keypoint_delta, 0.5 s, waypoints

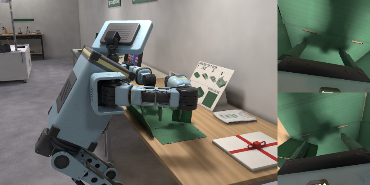R 171 557 1427, -4 100 -1, -94 -4 -33, 110. L 76 588 1611, 7 98 -20, 95 0 32, 110. Base. Camera 1404, 0 27 96, 100 1 0

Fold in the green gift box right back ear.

R502501522501500501501500500 L500514500502501503494499498
